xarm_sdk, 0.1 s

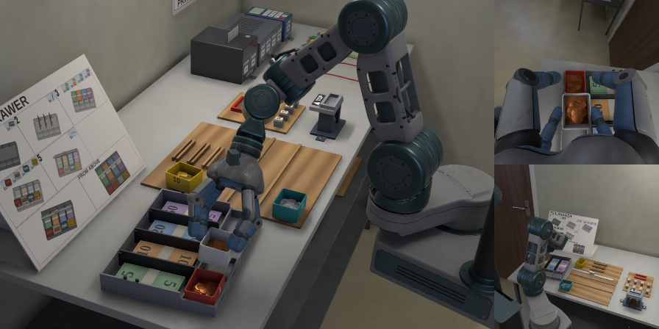R 365 405 111, -15 67 -73, 88 -24 -40, 82, tips 0 -50 157, 50 0 158, 0 50 158, -51 0 157. Camera -261 1213 909, 49 -69 -53, -80 -60 4
arm.set_servo_cartesian([365.0, 404.6, 111.4, -150.9, -33.6, 57.9])
arm.set_gripper_position(433)
arm.move_thumb(0.0, -50.2, 157.4)
arm.move_index(50.0, 0.0, 157.5)
arm.move_middle(0.0, 50.5, 157.6)
arm.move_ring(-50.8, 0.0, 157.4)

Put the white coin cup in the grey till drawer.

arm.set_servo_cartesian([365.9, 402.6, 100.3, -151.2, -33.7, 57.9])
arm.set_gripper_position(355)
arm.move_thumb(0.0, -50.3, 157.4)
arm.move_index(49.8, 0.0, 157.6)
arm.move_middle(0.0, 36.8, 155.4)
arm.move_ring(-37.8, 0.0, 155.3)
